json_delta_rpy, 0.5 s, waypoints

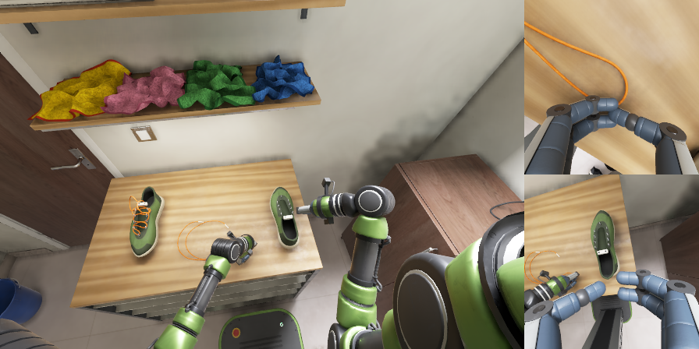R 409 -224 1181, 36 8 -93, -8 -99 -11, 13, tips 0 -16 129, 12 15 131, -12 14 131. L 393 15 885, 0 0 -100, 60 -80 0, 0, tips 0 5 128, 12 -1 131, -12 1 130. Base. Camera 105 -12 1832, 59 -9 -80, -15 -99 0

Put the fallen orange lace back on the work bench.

{"right": {"position": {"x": 10.5, "y": 2.5, "z": -6.0}, "rotation": {"roll": -0.2, "pitch": 2.1, "yaw": 0.0}, "grip": 0.33, "thumb": {"thumb_x": 0.0, "thumb_y": -17.0, "thumb_z": 0.0}, "index": {"index_x": 0.0, "index_y": 17.0, "index_z": 0.0}, "middle": {"middle_x": 0.0, "middle_y": 17.0, "middle_z": 0.0}}, "left": {"position": {"x": -0.4, "y": -0.7, "z": 0.1}, "rotation": {"roll": 0.2, "pitch": -0.2, "yaw": -0.1}, "thumb": {"thumb_x": 0.0, "thumb_y": -1.0, "thumb_z": -2.0}, "index": {"index_x": 0.0, "index_y": -1.0, "index_z": -2.0}, "middle": {"middle_x": 0.0, "middle_y": -3.0, "middle_z": -1.0}}, "base": {"forward": 0.2, "left": 0.4, "turn_left": 0.0}}
